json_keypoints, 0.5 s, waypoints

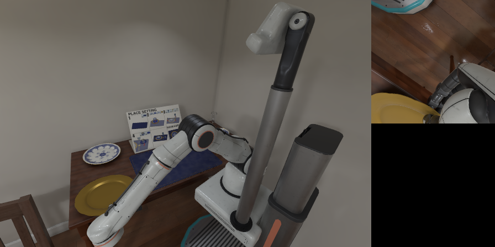R 378 527 39, 95 -22 -23, -22 5 -97, 0, tips 22 54 175, 30 73 177, 5 73 176, -17 71 172, -39 74 155. Base. Camera -213 643 770, 65 -61 -46, -67 -74 4
{"arm": {"points": [264.0, 552.9, 66.1, 380.2, 526.3, 48.7, 375.8, 527.4, 29.3], "thumb": [22.3, 54.5, 175.4], "index": [30.4, 73.1, 177.1], "middle": [5.3, 73.0, 176.1], "ring": [-17.1, 71.4, 172.3], "little": [-39.3, 73.7, 154.7]}, "base": [0.0, 0.0, 0.000]}

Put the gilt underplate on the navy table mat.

{"arm": {"points": [308.9, 513.3, 106.7, 409.7, 447.4, 106.3, 408.4, 448.5, 86.4], "thumb": [24.9, 80.6, 164.7], "index": [28.8, 59.6, 171.4], "middle": [5.8, 68.2, 173.9], "ring": [-17.8, 69.7, 171.6], "little": [-39.3, 73.6, 154.7]}, "base": [-0.3, 0.0, 0.000]}
